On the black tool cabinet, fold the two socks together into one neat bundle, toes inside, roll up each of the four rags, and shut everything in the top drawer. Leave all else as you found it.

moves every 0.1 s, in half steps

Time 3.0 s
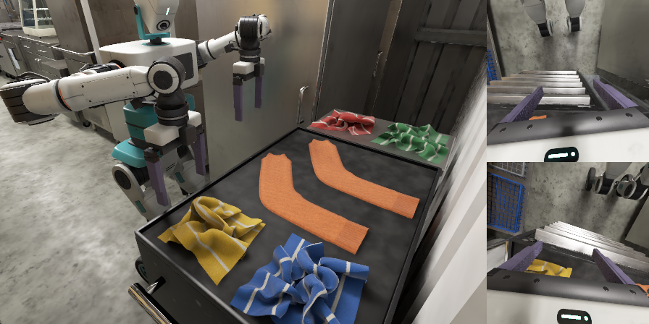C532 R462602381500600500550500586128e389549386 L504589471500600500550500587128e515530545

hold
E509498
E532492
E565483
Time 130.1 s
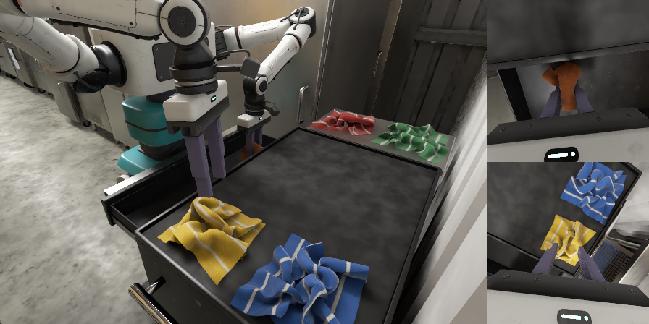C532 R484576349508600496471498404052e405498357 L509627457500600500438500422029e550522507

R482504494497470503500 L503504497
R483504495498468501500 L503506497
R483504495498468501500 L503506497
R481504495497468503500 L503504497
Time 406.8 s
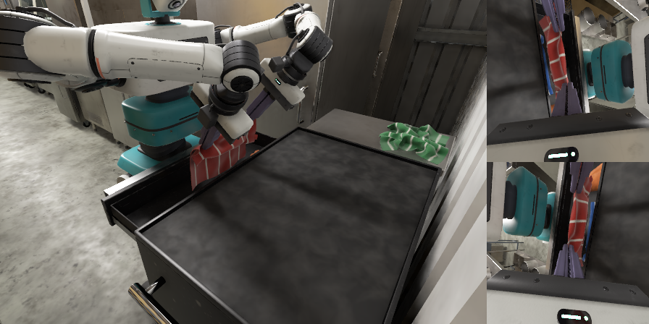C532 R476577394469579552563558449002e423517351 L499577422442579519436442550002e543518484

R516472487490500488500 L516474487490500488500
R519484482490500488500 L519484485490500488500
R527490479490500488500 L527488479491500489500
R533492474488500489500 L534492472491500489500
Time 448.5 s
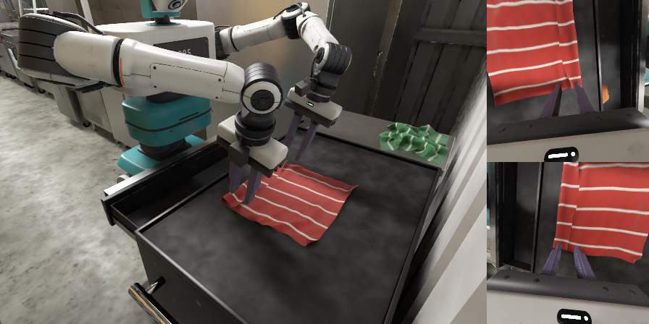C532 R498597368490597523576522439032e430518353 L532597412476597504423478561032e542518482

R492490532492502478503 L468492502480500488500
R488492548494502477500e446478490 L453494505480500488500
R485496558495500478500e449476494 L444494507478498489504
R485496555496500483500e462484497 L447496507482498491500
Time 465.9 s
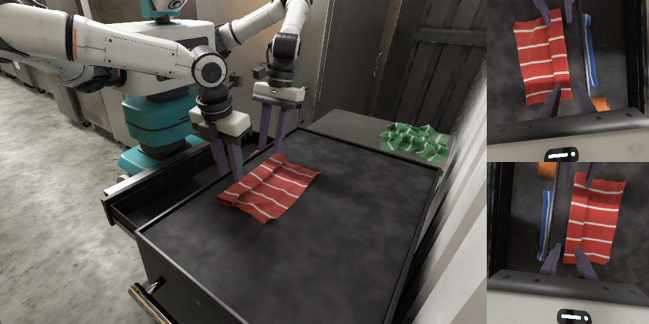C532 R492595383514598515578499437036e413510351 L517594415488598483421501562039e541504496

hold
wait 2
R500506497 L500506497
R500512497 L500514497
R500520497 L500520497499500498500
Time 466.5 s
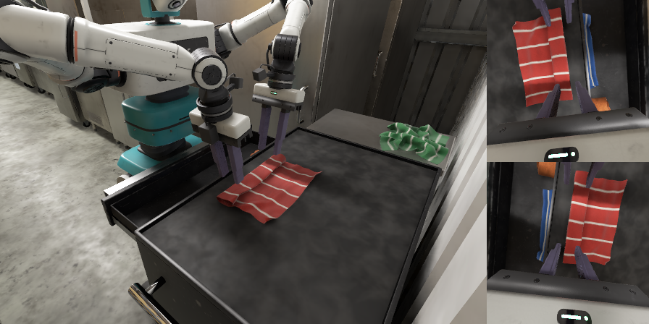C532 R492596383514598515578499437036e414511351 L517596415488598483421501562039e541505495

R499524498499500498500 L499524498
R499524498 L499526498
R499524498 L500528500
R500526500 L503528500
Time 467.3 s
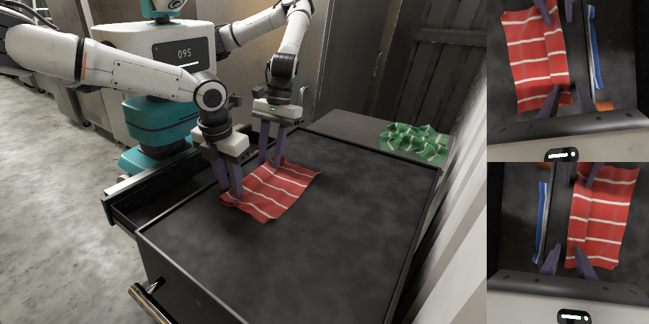C532 R492606383514598514578498437036e415515349 L517606414489598483421502562039e542509492

hold
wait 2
L500504500
hold
R499504498
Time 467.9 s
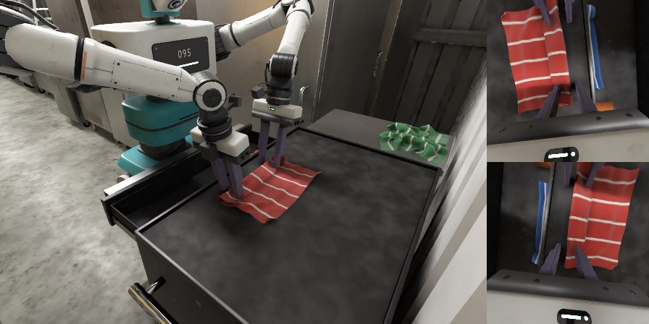C532 R492606383515598514578497437036e415515349 L517606414489598482421502562039e542509492

R499502498501500502492 L500504500500500500490
R503502497 L503504497
R506504495500500500484 L507502497501500502481
R508504494 L509502495
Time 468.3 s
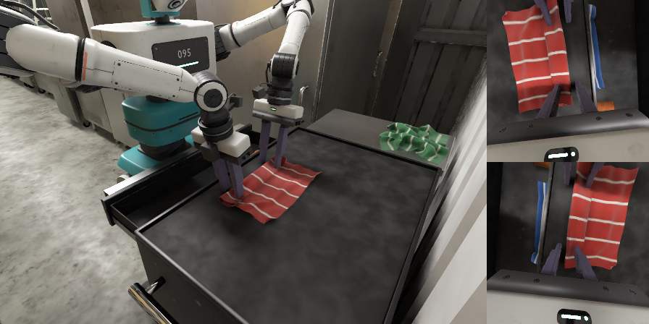C532 R493606382515598514578497437023e416515349 L518606414489598482421502562031e542509492

R507502492501500502478 L508504494500500500473
R506502495 L506504495
R508504494500500500494 L508504494500500500493
R508504491500500500494 L509504492501500502493
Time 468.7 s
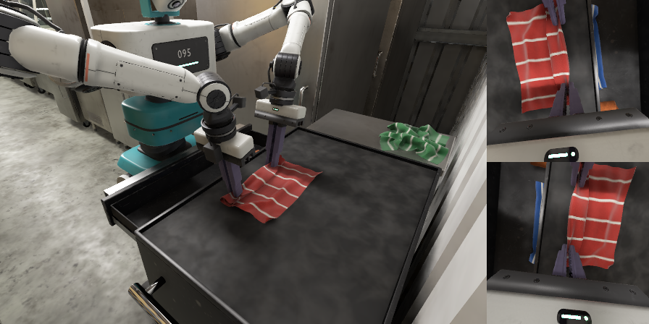C532 R494605381515598514578497437006e417515349 L519605412489598482421503562007e543510492

R507504492 L509506495
L507506497
R503504497
hold
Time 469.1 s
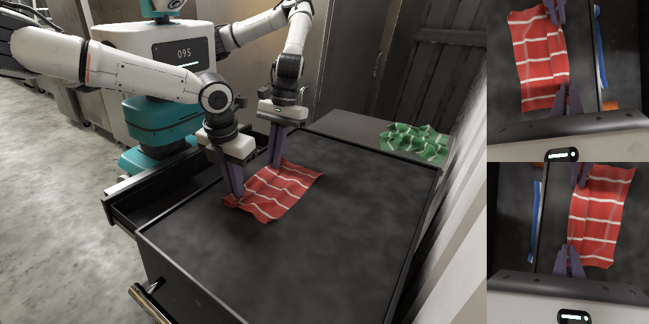C532 R495605380515598514578498437006e417516349 L520605412489598482421502562007e543511491

L501504502
hold
hold
R489500509501500502500 L491500508
R477496519504498505500 L477492516503502503500
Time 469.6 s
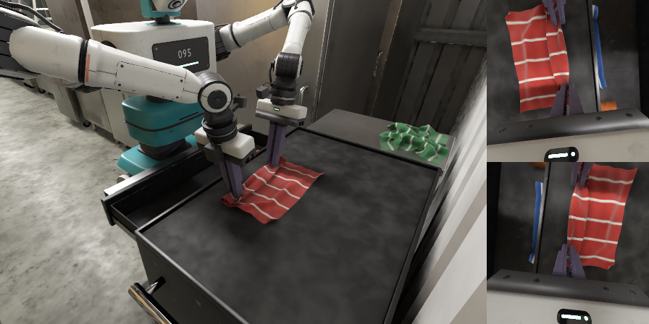C532 R494605381514598515578499438006e417515349 L519605413488598483422502562006e543510492

R460490530508498509500 L461488528508502509500
R453488538511500514500 L453486538511500514500
R466488528515500519490 L467486529517500517490
R484486513518500522500 L484488513518500522500
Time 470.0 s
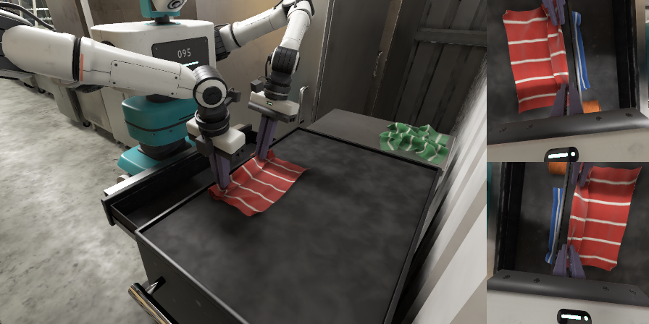C532 R486602387503597524578513438006e415515349 L511602419477597492422487562006e543510493

R497486503519500523500 L497488503519500523500
R500484500519500523500 L500484500519500523500
R500486500519500523500 L500484500519500523500
R502488499519500523500 L502488499519500523500
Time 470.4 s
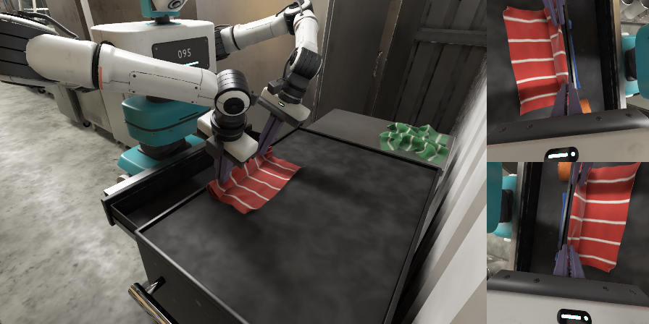C532 R486599387486591538573536442005e422519350 L511599419460592505427465558004e544517489

R505494496519500523500e547516511 L503496497519502523500
R506500495519500523500 L505500493519500523500
R512504490519500523500 L514504489520500522500
R520508484518500522500 L520508484519500521500
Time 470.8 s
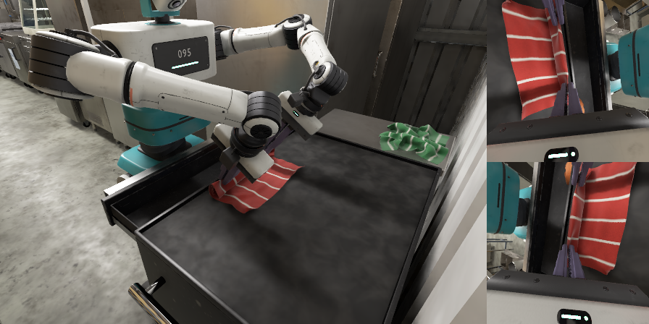C532 R488599386470581551565556449004e434524353 L513599417444581518435444552004e543526479

R527512479514500517500 L527512479514500517500
R530516476509500511500 L530514476509500511500
R528518477 L528518477
R525518480 L525518480
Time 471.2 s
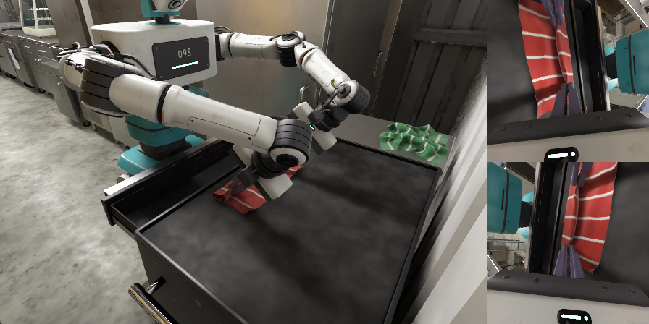C532 R493602381464575555561564452004e446533358 L519601413438575523440436548004e536536467

R516510487 L516512487
hold
L502500499499500498500
hold
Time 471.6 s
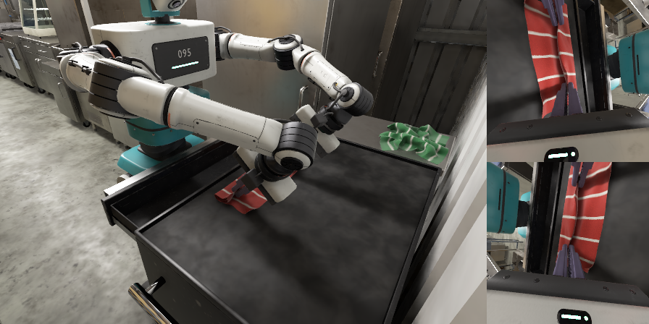C532 R495603380465576555561563452004e448534360 L520603411439576522439437549004e534538465

hold
R502502499497500497500 L502500499499500498500
R503502497495500494510 L503500497496500495510
R505500496494500492503 L505500496494500492504
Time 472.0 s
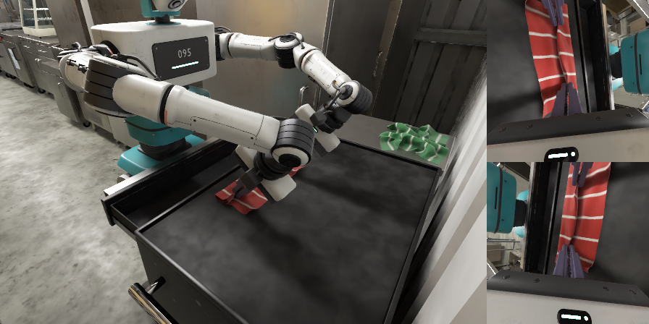C532 R496603379467578553563560450004e447533359 L521603411441578521438440550004e535537466

R506498495492500491511 L505500496492500491511
R508496494492500491500 L508496494491500489500
R508492494491500489510 L509492492491500489506
R509492492491500489500 L509492492491500489500
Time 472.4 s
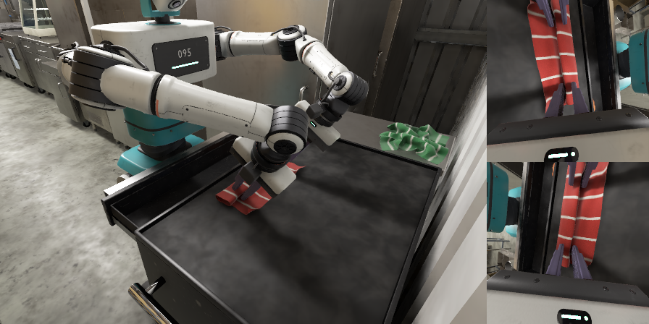C532 R498602378473584548567552447021e444530357 L523602409448584516433448554020e537532470

R512492490490500488500 L512492490490500488503e505470516
R514494489490500488500e488476497 L514494489490500488500
R516494487490500488500 L516494487487500487500
R512492490489500486500 L512492490487500487500
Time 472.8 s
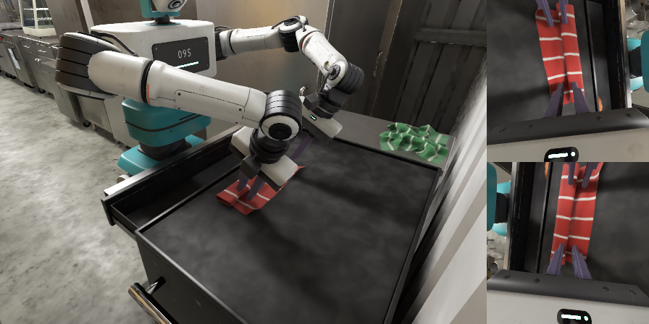C532 R501601376482589541572541443021e441525356 L526600407457590508429460558022e539527473

R508488494487500484506 L508488494489500486505
R503482497487500484500 L503482497487500484500
R502478499487500484509 L502478499487500484503
R500480500487500484500 L500480500487500484500
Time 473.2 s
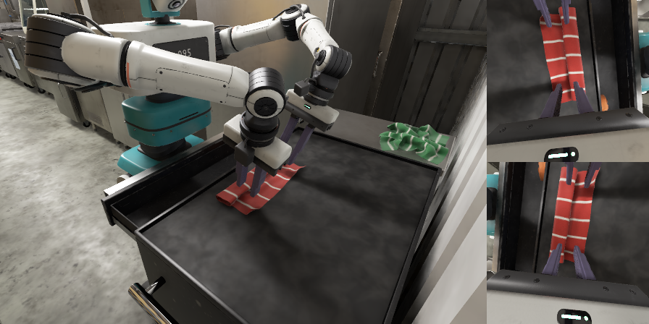C532 R502597375493595532576526440030e434519354 L526596406468595500425474561030e541519479

R497486503487500484503 L497486503487500484503
R488492507487500484500 L489492509487500484500
R480494516487500484503 L480494516487500484504
R469496525489500483500 L470496524486500486500
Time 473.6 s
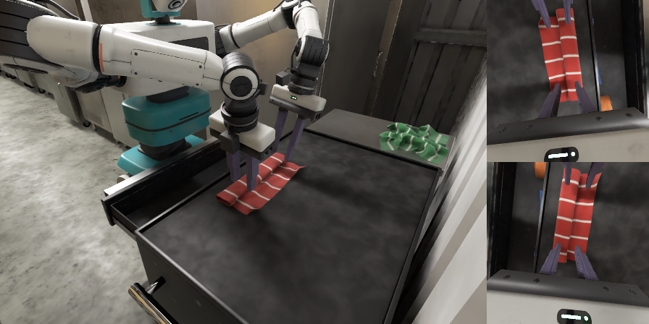C532 R498595378505597522578510438036e424514352 L523595409480597490423490563037e542512487

R464496529489500483500 L465496530486500486500e495454542
R466498528490500488500 L467498529490500488500e491458533
R472500523492500491500 L472500523492500491500
R486502511 L484500513496500495500
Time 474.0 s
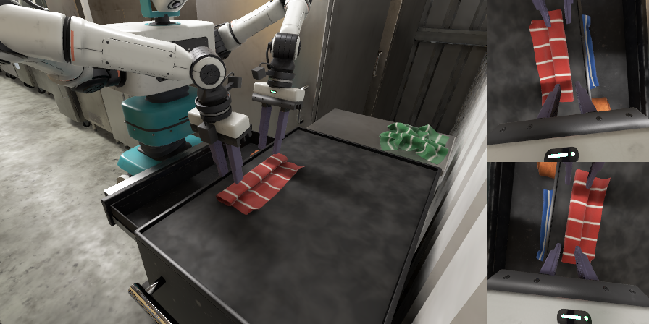C532 R491595383515598515578498438036e413510351 L516594414488598482422502563037e540503495

R497500503500500500503
hold
hold
hold
